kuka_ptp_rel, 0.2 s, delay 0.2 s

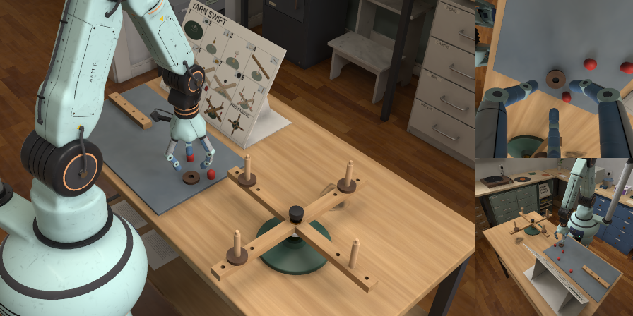R joints 6 18 135 -1 23 13, 329 -37 79, -2 -1 -100, 95 -31 -2, 57, tips 0 -37 146, 32 18 146, -32 18 146. Torso joints 317. Base. Camera -504 -771 1039, 62 44 -65, 57 -82 -1

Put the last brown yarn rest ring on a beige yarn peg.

PTP_REL {A1 -0.13, A2 0.27, A3 0.11, A4 0.05, A5 -0.51, A6 0.61}
GRIP(57.5)
